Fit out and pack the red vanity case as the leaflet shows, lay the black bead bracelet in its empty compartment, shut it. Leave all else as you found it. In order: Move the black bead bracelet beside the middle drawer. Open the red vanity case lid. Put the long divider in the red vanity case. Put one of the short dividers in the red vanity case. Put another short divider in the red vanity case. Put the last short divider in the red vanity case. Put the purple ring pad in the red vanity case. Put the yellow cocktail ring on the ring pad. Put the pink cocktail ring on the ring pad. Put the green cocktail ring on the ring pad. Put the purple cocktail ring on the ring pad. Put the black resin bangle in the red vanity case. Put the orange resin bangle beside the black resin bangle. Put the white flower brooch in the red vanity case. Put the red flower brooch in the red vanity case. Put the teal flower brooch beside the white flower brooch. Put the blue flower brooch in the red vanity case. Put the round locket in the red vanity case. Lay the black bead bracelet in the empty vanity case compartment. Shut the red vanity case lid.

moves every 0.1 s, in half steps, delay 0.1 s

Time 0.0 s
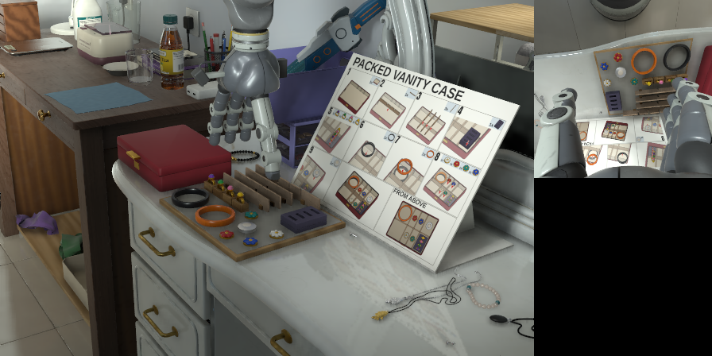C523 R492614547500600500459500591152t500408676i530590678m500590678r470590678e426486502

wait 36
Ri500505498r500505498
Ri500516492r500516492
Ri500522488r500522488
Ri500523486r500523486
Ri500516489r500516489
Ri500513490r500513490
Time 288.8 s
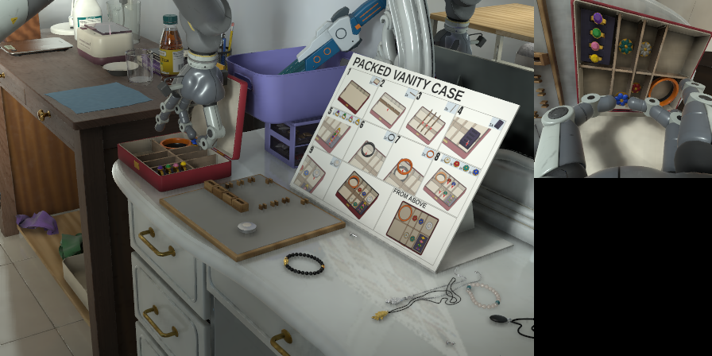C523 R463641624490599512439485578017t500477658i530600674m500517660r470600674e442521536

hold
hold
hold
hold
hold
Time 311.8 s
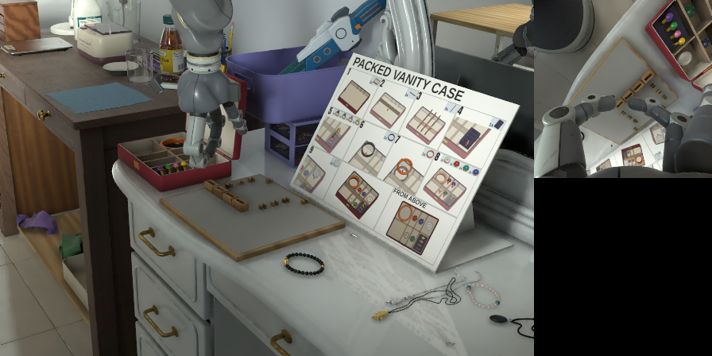C523 R475628564502600507542493591015t500478658i530626656m500517660r470624658e428488507

R562498395494576502500t500502500i500499501m500499500r500501499
R568500398497576502500t500500499m500498499r500501499
R574500403497576502500t500502499i500496503m500496498r500499500
R578498405497576502500t500502500i500500499m500501500r500504496
R578502408497574502500i500501499
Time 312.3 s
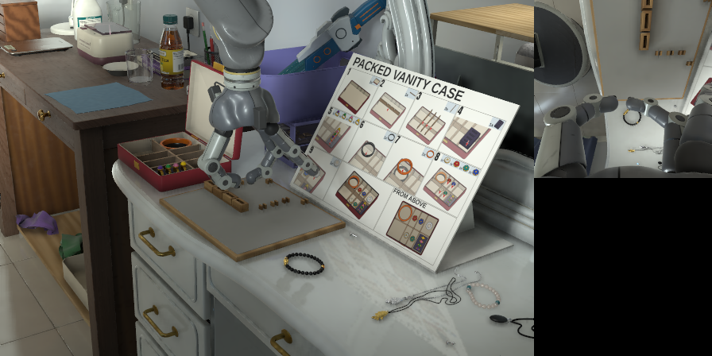C523 R495627536502600502593498537009t500481657i530622659m500513659r470619662e432489502

R567522420498562504500r500506495
R552544438499548503500r500503497
R530558465497528499500r500504496
R509558492r500502498
R499536503
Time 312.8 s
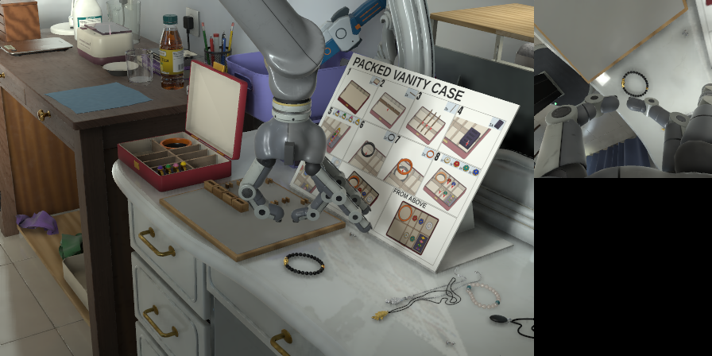C523 R509636519499600500600501492011t500482658i530625657m500516660r470623658e441496501

hold
hold
hold
hold
hold
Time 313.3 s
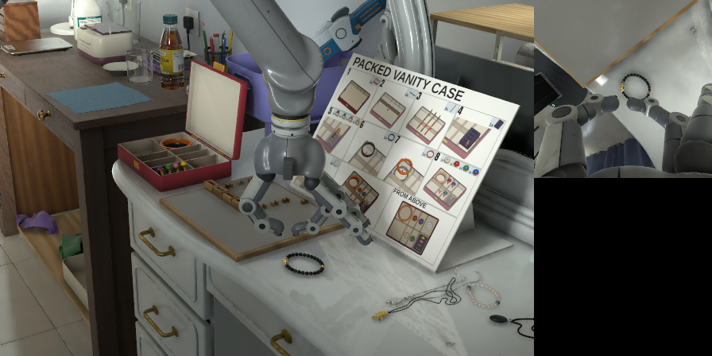C523 R509640519500600500600500492011t500482658i530625657m500516660r470625657e443499503

hold
hold
hold
hold
hold
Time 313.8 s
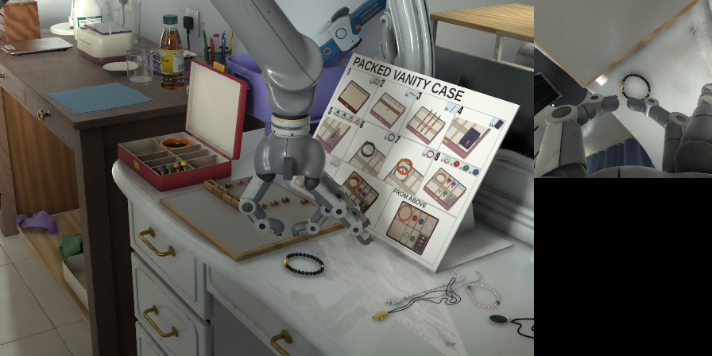C523 R509640519500600500600500493011t500482658i530625657m500516660r470625657e443499503

hold
hold
hold
R500522500
R500544500
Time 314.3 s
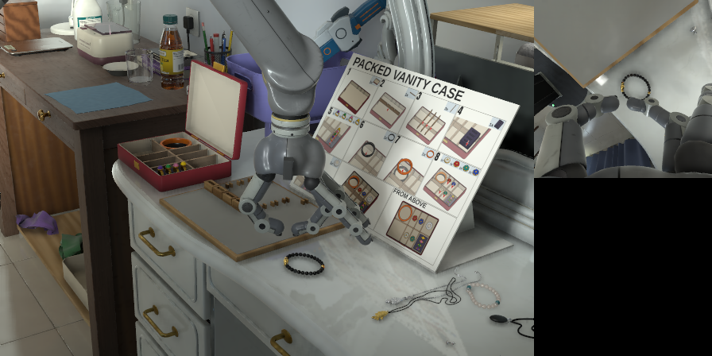C523 R508642519500600500600500493011t500482658i530625657m500516660r470625657e444500503

R501552502
R501544502
R500532500
R499522498
hold
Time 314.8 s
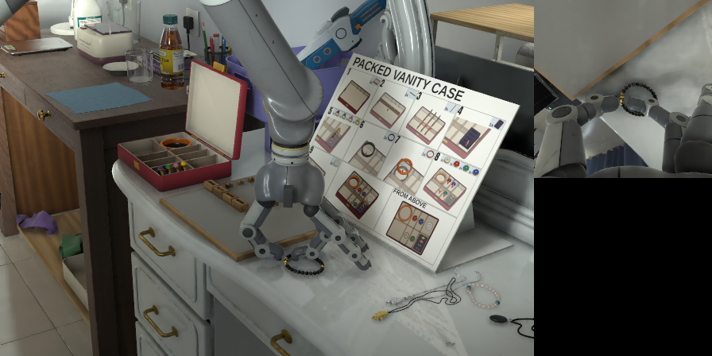C523 R509653520500600499600500493011t500482658i530625657m500516660r470625657e450506505

R498502501
hold
hold
hold
hold
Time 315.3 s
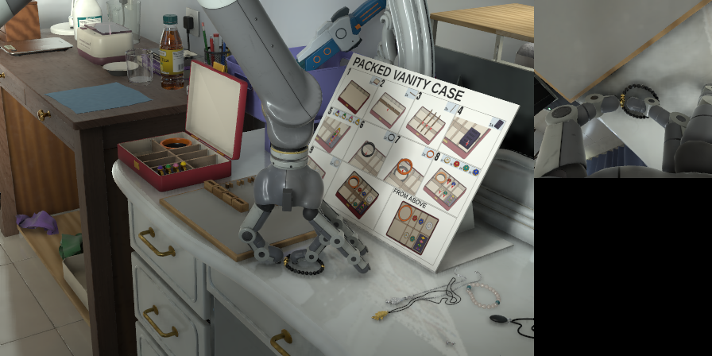C523 R509653520500600500600500493011t500482658i530625657m500516660r470625657e450506505

hold
hold
hold
hold
hold
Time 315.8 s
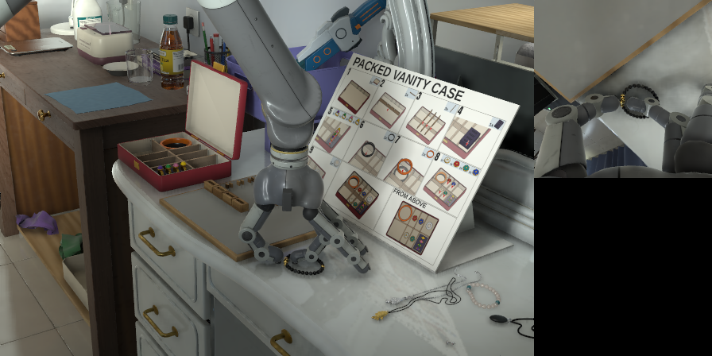C523 R508653520500600500600500493011t500482658i530625657m500516660r470625657e450506505

hold
hold
hold
Rt500505500m500496500
hold
